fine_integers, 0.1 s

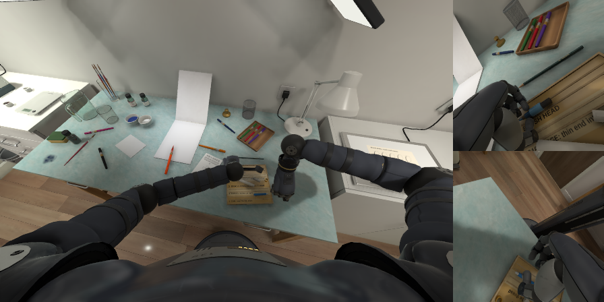R 350 -216 103, 23 7 -97, -97 -5 -24, 10, tips 17 29 106, 18 65 108, 6 44 74, -10 40 66, -21 39 60. L 481 -39 4, 0 0 -100, -100 -3 0, 6, tips 17 -31 106, 18 -62 108, 6 -43 74, -10 -40 66, -22 -39 60. Base. Head 0 55. Camera 121 0 700, 57 0 -82, 0 -100 0
35016,-21583,10318,-21297,20017,-1803,1044,1722,2907,10629,1760,6541,10795,597,4363,7440,-982,4015,6629,-2141,3893,6003,48108,-3949,387,22549,-21860,32,612,1728,-3144,10611,1799,-6183,10771,614,-4330,7369,-989,-4005,6597,-2161,-3908,5957,0,0,0,7,9672

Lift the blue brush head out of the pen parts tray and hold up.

35058,-21608,10293,-21296,20019,-1792,1078,1732,2844,10624,1751,6557,10784,590,4380,7495,-991,4093,6626,-2108,3921,6031,48112,-3960,332,22547,-21859,25,600,1727,-3233,10655,1793,-6110,10797,610,-4360,7421,-995,-4009,6524,-2128,-3870,5900,-2,0,-3,9,9669
